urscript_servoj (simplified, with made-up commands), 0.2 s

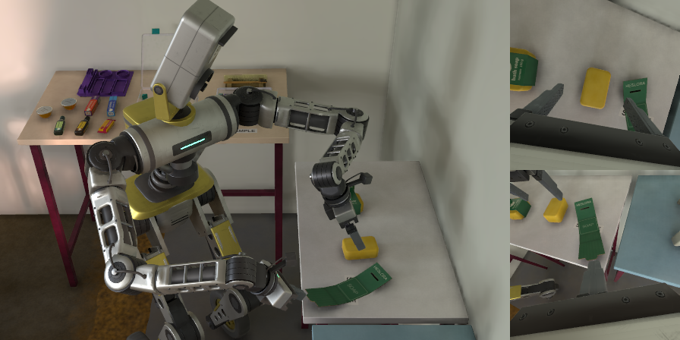R joints 60 20 -50 78 -98 73 -39, 544 8 857, 11 70 -71, 99 -16 0, 0. L joints 78 48 -76 109 -118 108 115, 464 263 862, 21 35 -92, 86 -51 0, 110. Torso joints 305. Base. Camera 1310 -656 1992, -65 46 -60, 59 80 -2
right: servoj([1.0391, 0.3437, -0.8651, 1.3560, -1.7146, 1.2754, -0.6777])
right: rq_move(255)
left: servoj([1.3591, 0.8314, -1.3260, 1.9024, -2.0566, 1.8873, 2.0012])
left: rq_move(0)
set_torso([0.305])
set_base([0.000, 0.000, 0.0000])

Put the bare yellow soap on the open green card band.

right: servoj([1.0404, 0.3433, -0.8647, 1.3559, -1.7142, 1.2763, -0.6771])
left: servoj([1.3635, 0.8338, -1.3498, 1.8982, -2.0593, 1.8646, 2.0013])
